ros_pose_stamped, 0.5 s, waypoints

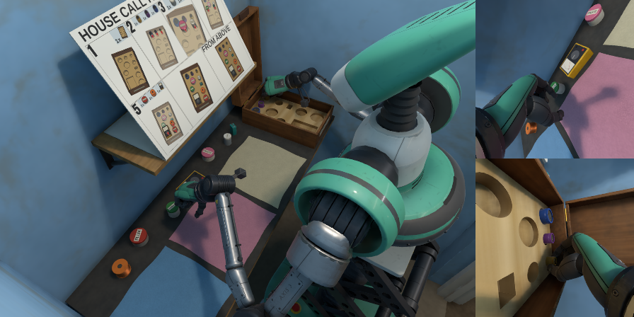R 585 -365 52, 52 -31 -80, 64 76 12, 5, tips 15 34 124, 16 62 125, 7 45 63, -10 43 56, -22 42 51. L 444 261 86, 4 26 -96, -99 16 0, 18, tips 15 -24 124, 15 -70 125, 6 -43 74, -10 -40 66, -21 -39 60. Base. Camera 7 572 912, 41 -51 -76, -80 -60 -3
right_pose: {position: {x: 0.5853, y: -0.3647, z: 0.0518}, orientation: {x: 0.342, y: 0.884, z: -0.054, w: 0.313}}
right_gripper: {position: 0.0049}
right_thumb: {thumb_x: 0.0151, thumb_y: 0.0337, thumb_z: 0.1242}
right_index: {index_x: 0.0161, index_y: 0.0623, index_z: 0.1253}
right_middle: {middle_x: 0.0065, middle_y: 0.0449, middle_z: 0.0626}
right_ring: {ring_x: -0.0102, ring_y: 0.0431, ring_z: 0.0559}
right_little: {little_x: -0.0222, little_y: 0.0423, little_z: 0.0506}
left_pose: {position: {x: 0.4444, y: 0.2610, z: 0.0856}, orientation: {x: -0.641, y: 0.756, z: 0.088, w: 0.100}}
left_gripper: {position: 0.0181}
left_thumb: {thumb_x: 0.0151, thumb_y: -0.0235, thumb_z: 0.1243}
left_index: {index_x: 0.0155, index_y: -0.0701, index_z: 0.1251}
left_middle: {middle_x: 0.0062, middle_y: -0.0432, middle_z: 0.0742}
left_ring: {ring_x: -0.0098, ring_y: -0.0399, ring_z: 0.0659}
left_little: {little_x: -0.0213, little_y: -0.0387, little_z: 0.0595}
base: {forward: 0.0000, left: 0.0000, turn_left: 0.000}

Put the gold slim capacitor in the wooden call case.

right_pose: {position: {x: 0.5855, y: -0.3649, z: 0.0508}, orientation: {x: 0.342, y: 0.884, z: -0.054, w: 0.313}}
right_gripper: {position: 0.0073}
right_thumb: {thumb_x: 0.0148, thumb_y: 0.0315, thumb_z: 0.1243}
right_index: {index_x: 0.0160, index_y: 0.0637, index_z: 0.1255}
right_ring: {ring_x: -0.0106, ring_y: 0.0426, ring_z: 0.0558}
right_little: {little_x: -0.0218, little_y: 0.0423, little_z: 0.0505}
left_pose: {position: {x: 0.4446, y: 0.2609, z: 0.0854}, orientation: {x: -0.641, y: 0.756, z: 0.088, w: 0.100}}
left_gripper: {position: 0.0191}
left_thumb: {thumb_x: 0.0152, thumb_y: -0.0235, thumb_z: 0.1243}
left_index: {index_x: 0.0153, index_y: -0.0710, index_z: 0.1260}
left_middle: {middle_x: 0.0062, middle_y: -0.0435, middle_z: 0.0735}
left_ring: {ring_x: -0.0099, ring_y: -0.0401, ring_z: 0.0652}
left_little: {little_x: -0.0211, little_y: -0.0388, little_z: 0.0591}
